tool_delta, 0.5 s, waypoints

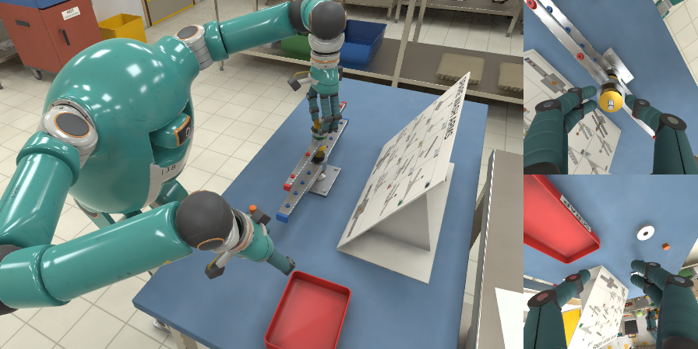R 1 534 413, 37 82 44, -65 -11 75, 57, tips 0 -38 145, 12 36 146, -12 36 146. L 121 483 740, 1 100 0, -32 0 95, 39, tips 0 29 145, 12 -28 146, -12 -27 147. Base. Camera 663, -2 66 76, 100 4 0

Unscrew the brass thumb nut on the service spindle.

R500500500500500500501t500500500i500500500m500500500 L500500500500500466488t500497500i500507501m500508500
